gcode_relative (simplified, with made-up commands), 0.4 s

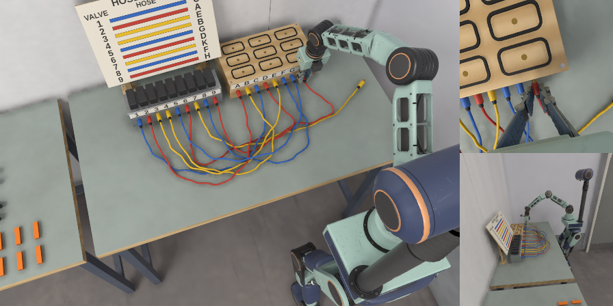R 670 -29 55, 18 0 -98, -1 -100 0, 14. Base. Camera -152 506 1295, 44 -12 -89, -33 -95 -3

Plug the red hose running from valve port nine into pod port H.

G91 G1 X17.9 Y0.3 Z0.1 A0.0 B0.0 C0.0 S0.0
M100 (base) -0.3 0.0 0.0
